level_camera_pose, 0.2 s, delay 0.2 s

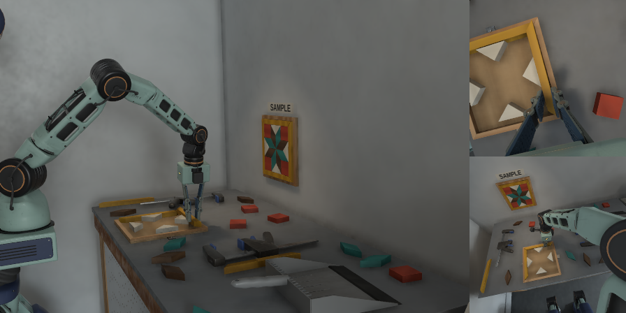R -154 427 1610, -7 99 15, 91 0 41, 18. Base. Camera 472, 0 14 99, 100 3 0
R461607652493599515591500541018 B500500500

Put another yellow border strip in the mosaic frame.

R462608653494599513591500541010
